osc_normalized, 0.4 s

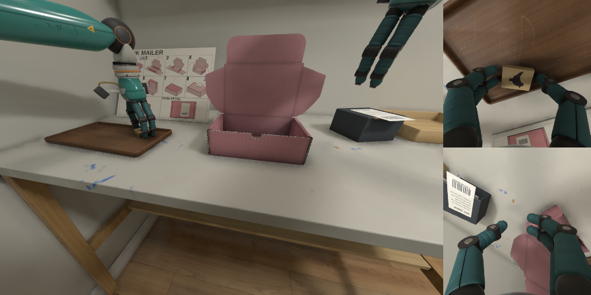R 559 -200 979, 20 1 -98, -75 64 -15, 32, tips 0 -25 146, 12 24 146, -12 24 146. L 565 353 822, -1 0 -100, 49 87 -1, 65, tips 0 42 145, 12 -40 147, -12 -41 146. Base. Head 12 28. Camera 191 19 988, 86 18 -47, 21 -98 0

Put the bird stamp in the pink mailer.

[0.000, 0.000, 0.000, 0.000, 0.000, 0.000, 0.48, 0.000, 0.000, 0.000, 0.000, 0.000, 0.000, 0.000, 0.000, 0.000, 0.000, 0.000, 0.000, 0.000, 0.000, 0.000, 0.14, 0.000, -0.035, 0.000, 0.000, 0.034, 0.000, 0.000, 0.034, 0.000, 0.000, 0.000, 0.000, 0.000, 0.000]
